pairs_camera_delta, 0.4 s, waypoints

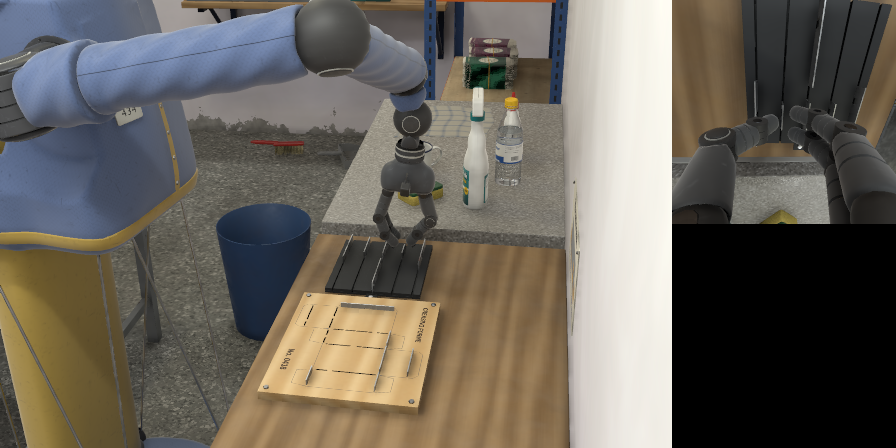R 141 25 1935, -4 89 46, -98 -13 17, 13, tips 0 -18 177, 15 17 178, -15 17 178. Base. Camera 936, -4 -90 -44

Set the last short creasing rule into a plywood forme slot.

position x=+1 y=+22 z=+12 rotation rx=+0.1 ry=+0.2 rz=-0.1 thumb thumb_x=+0 thumb_y=+1 thumb_z=+0 index index_x=+0 index_y=+0 index_z=+0 middle middle_x=+0 middle_y=+0 middle_z=+0 | base forward=+0 left=+0 turn_left=+0.0
